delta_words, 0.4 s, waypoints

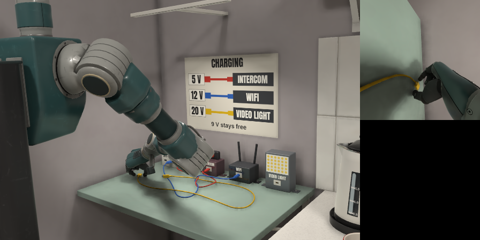R -183 440 1355, 5 76 65, -99 -4 13, 17, tips 15 25 125, 15 69 126, 6 44 74, -10 40 66, -22 39 60. Base. Camera 455, -1 17 99, 100 5 0

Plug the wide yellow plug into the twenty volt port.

R down 1 near 1 tipaway 0 close 5t499505500i500495500m500499500r500500499l500500500 B500500500
